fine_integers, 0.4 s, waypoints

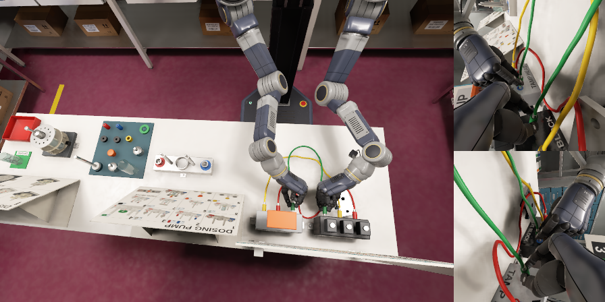R 705 16 921, 72 -1 -70, 1 100 0, 0, tips 15 38 124, 16 60 126, 7 45 62, -10 43 56, -22 42 51. L 710 128 920, 77 -1 -63, 1 100 -1, 0, tips 15 -38 125, 16 -61 126, 7 -45 62, -10 -43 56, -22 -42 51. Base. Camera 826 -109 1810, -32 -13 -94, -9 99 -10
70517,1627,92071,157,23399,-64,15,1485,3758,12370,1593,6001,12613,687,4546,6207,-1010,4334,5578,-2187,4216,5078,71014,12753,92028,36,22566,-124,12,1501,-3794,12460,1586,-6143,12641,682,-4468,6237,-1021,-4299,5619,-2172,-4151,5109,0,0,0

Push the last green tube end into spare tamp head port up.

70183,1527,92292,177,23399,-48,0,1769,4660,12169,1687,5002,12314,684,4552,6205,-1058,4372,5518,-2131,4166,5122,71048,12743,92018,27,22565,-127,5,1754,-5094,12010,1736,-4843,12191,678,-4476,6239,-1035,-4328,5601,-2112,-4111,5147,18,2,-1
